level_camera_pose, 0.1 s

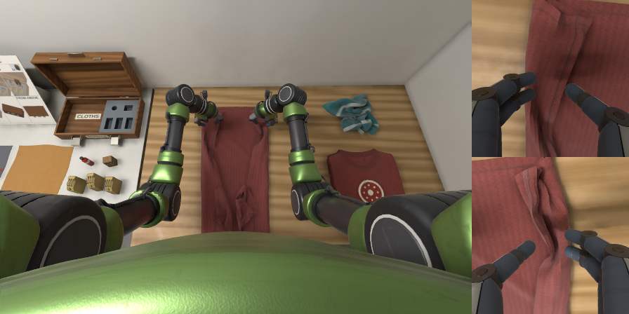R 116 807 489, 0 98 17, 100 0 1, 36, tips 0 -27 146, 12 26 147, -12 25 147. L -114 808 489, 0 98 18, 100 0 0, 36, tips 0 27 146, 12 -26 147, -12 -26 146. Base. Head 0 68. Camera 886, 0 93 37, 100 0 0
R529702372500598517600500501036t500500500i500500500m500500500 L472702372500598518600500500036t500500500i500500500m500500500 B500500500 E500500

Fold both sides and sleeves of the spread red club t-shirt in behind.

R529703372500599515600500501029t500503499i500497499m500498499 L471702372500599517600500500036 E500499
